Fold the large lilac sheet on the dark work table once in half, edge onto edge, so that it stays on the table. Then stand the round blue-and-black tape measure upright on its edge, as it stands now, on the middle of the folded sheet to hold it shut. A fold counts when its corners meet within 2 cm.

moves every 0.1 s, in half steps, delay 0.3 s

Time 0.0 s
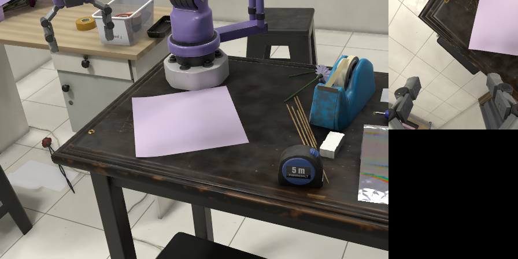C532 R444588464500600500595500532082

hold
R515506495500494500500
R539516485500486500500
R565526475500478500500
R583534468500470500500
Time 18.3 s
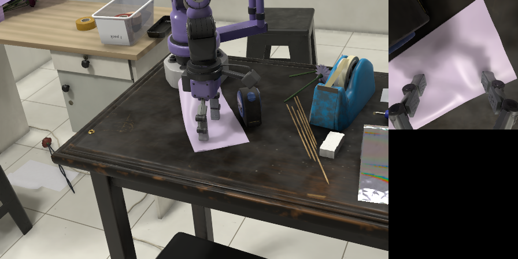C532 R494643479500600499469499405071

R505506436
R505504440
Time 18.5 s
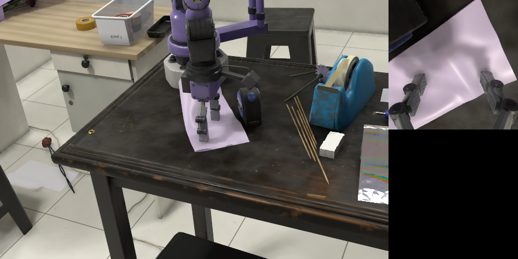C532 R494643478500600500470500405068

R504504454
R503504474
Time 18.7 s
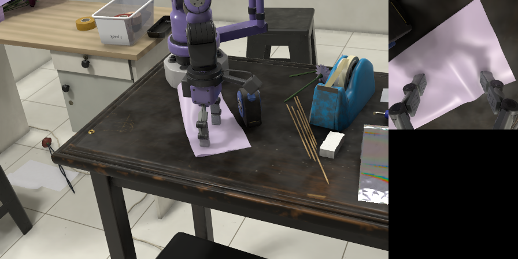C532 R495643472500600500470500405071

hold
hold
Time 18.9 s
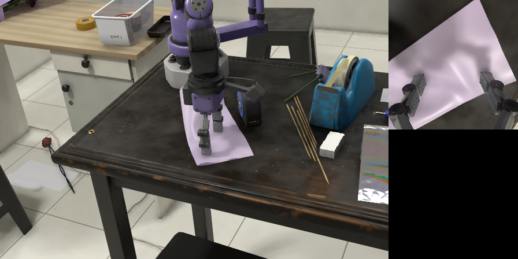C532 R495643465500600501470501405071

hold
R500496500483500505490
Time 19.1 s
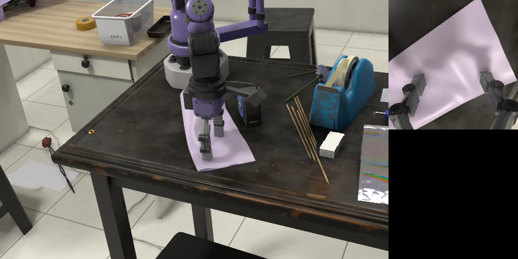C532 R495643462500600501470501405071

R502488502468500510490
R504486511468498510490
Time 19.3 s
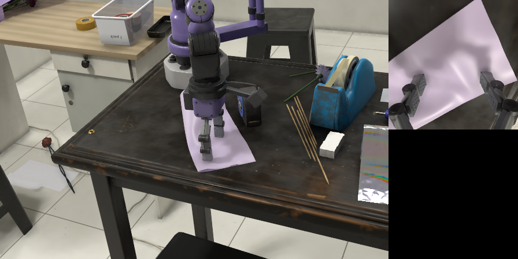C532 R495643462500600500470500405071

R507486518474492508500
R513490521485476503490
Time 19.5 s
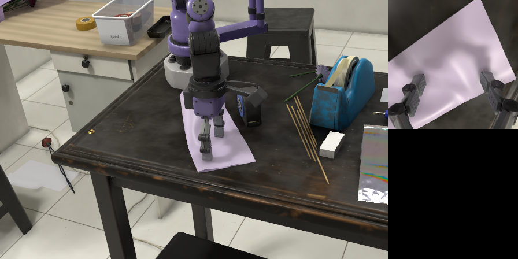C532 R495642462499600496470496405071

R514494523496460501460
R512498522504450501500
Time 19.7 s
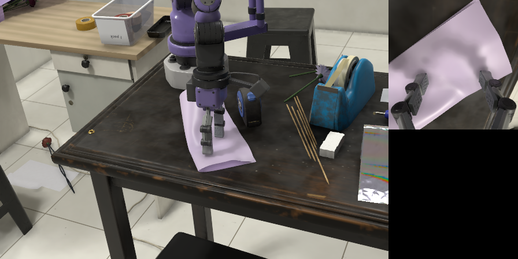C532 R496640463495599484471483406061

R508500514506464501500
R501502504502488500491
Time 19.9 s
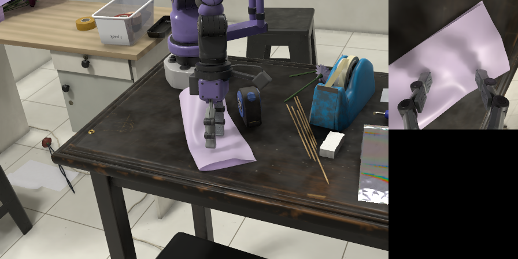C532 R497639466495597477478476405052

R500502500500498498500
R500500500
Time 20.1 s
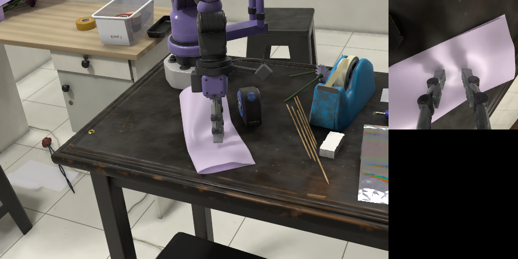C532 R499639468499597477497477403020

hold
R500500500
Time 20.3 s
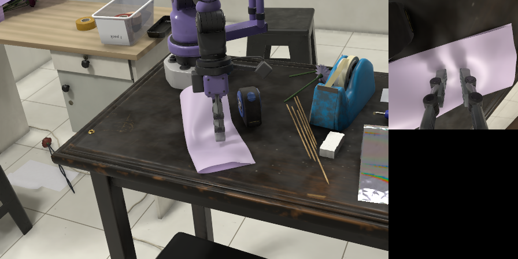C532 R499639469500598478502478402012

R500500500500498500500
R501500504502490500500
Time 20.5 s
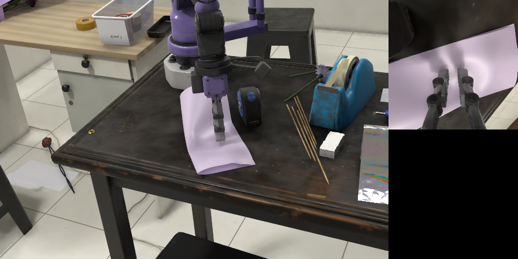C532 R499639469501598478503478402011

R503500509506478501500
R503502507512460502500
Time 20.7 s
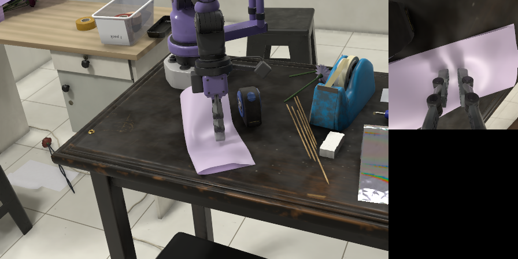C532 R499639469501598478503478402012

R506504501515446505500
R506506501519450505500
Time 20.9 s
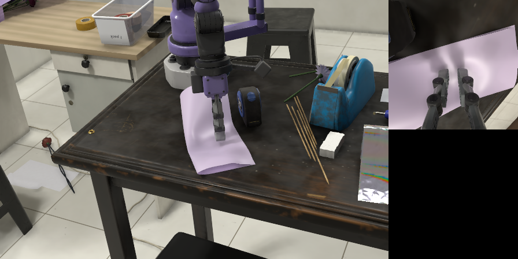C532 R499639469501598479506479402011

R504506501521462508518
R502504498521478510500
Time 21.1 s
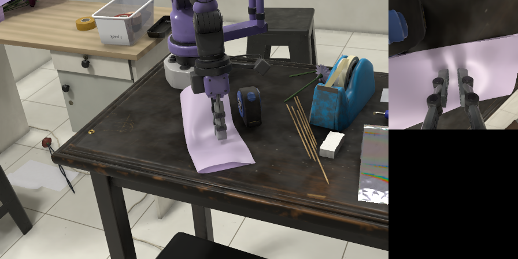C532 R499639470503599483520483404012

R500504498522492512534
R497502506524500514500
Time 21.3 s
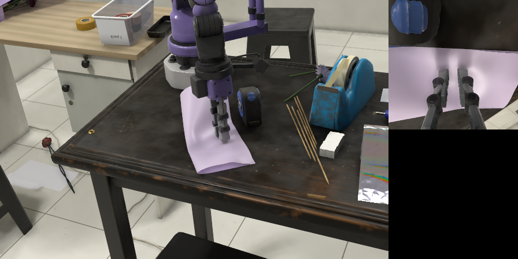C532 R500640470504600491539490408011

R494500513526502515540
R492498513526502513533
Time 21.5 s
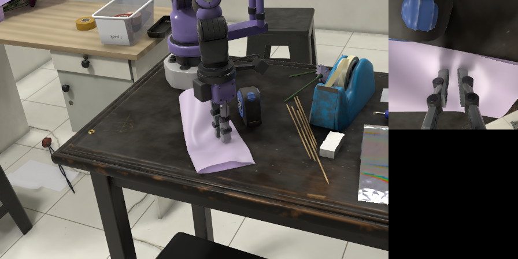C532 R500640470500600499548499412012

R491496515524500512522
R491498517517500509500
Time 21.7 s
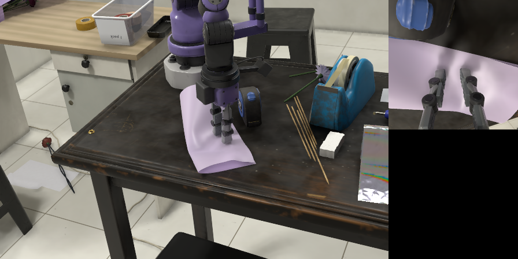C532 R500640470495600509548510413030

R491500519509500506509
R491504517
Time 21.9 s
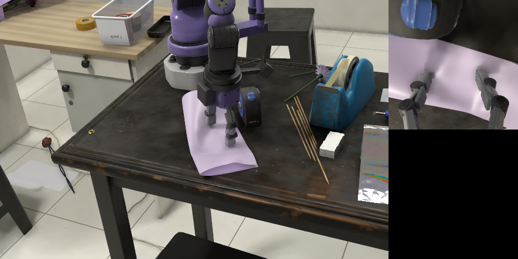C532 R499640471490598519547521414063

R494506513
R494508511496500499500
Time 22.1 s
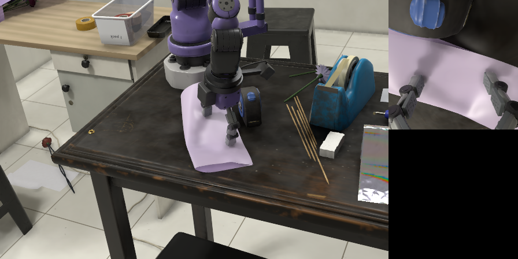C532 R498640473487596525546529416075

R494510511491500496500
R497512508482500489500
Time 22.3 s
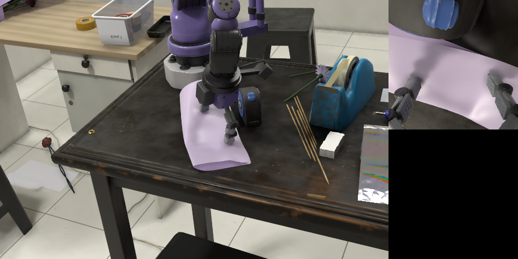C532 R497640475486595527546531417082

R497516504474500485500
R500516502474500485500
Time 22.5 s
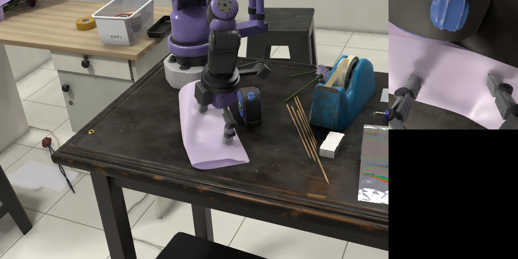C532 R496641476486596526546529416082

R500514502476502488500
R500510500483502491500
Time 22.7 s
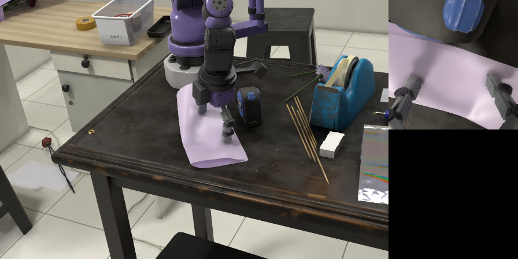C532 R496642477490598519547522414082

R500506500491500494500
R500504500
